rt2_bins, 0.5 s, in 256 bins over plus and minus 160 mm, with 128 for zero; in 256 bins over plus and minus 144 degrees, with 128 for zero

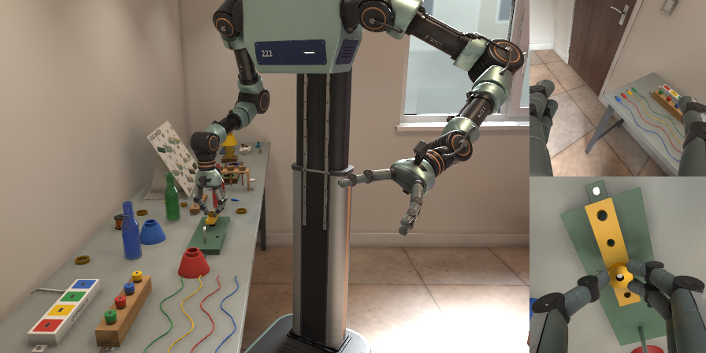R 205 -256 71, -1 3 -100, -28 96 3, 17, tips 0 -17 145, 12 17 146, -12 17 147. L 466 382 301, 88 -37 -29, -28 -91 32, 126, tips 0 75 145, 12 -74 147, -12 -74 147. Base. Camera 1205 618 577, -80 -53 -28, -54 84 -2

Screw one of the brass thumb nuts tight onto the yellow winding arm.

0 127 129 127 128 128 73 252 128 132 126 128 125 127 128 126 126 128 128 128 128 128 128 0 128 128 128 128 128 128 128 128 128 128 128 128
